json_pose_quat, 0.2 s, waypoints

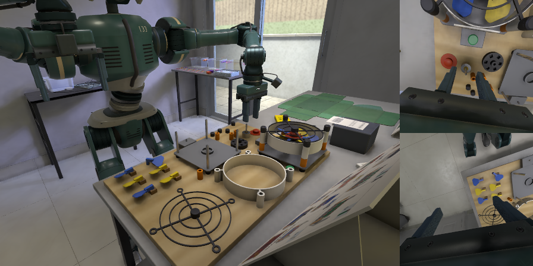R 353 -222 286, 0 0 -100, 0 100 0, 110. L 417 300 103, 0 0 -100, 0 -100 0, 43. Base. Camera 912 -298 394, -73 54 -42, 61 79 -4
{"right": {"position": [0.353, -0.222, 0.286], "rotation": [0.000, 0.000, -1.000, 0.000], "gripper": 0.110}, "left": {"position": [0.417, 0.300, 0.103], "rotation": [0.000, 1.000, -0.001, 0.001], "gripper": 0.043}, "base": [0.000, 0.000, 0.000]}

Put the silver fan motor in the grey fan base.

{"left": {"position": [0.404, 0.298, 0.100], "rotation": [0.000, 1.000, -0.003, 0.001]}}
